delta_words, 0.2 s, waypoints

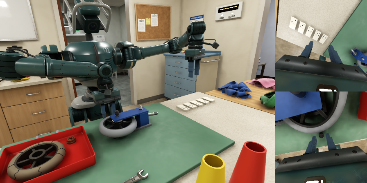R -145 314 619, 0 100 0, -87 0 -49, 32. L 271 165 741, 1 100 -1, -70 0 -71, 53. Base. Camera 360, -1 31 95, 100 5 0

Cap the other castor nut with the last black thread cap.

R down 15 tipaway 0 L right 0 B500500500
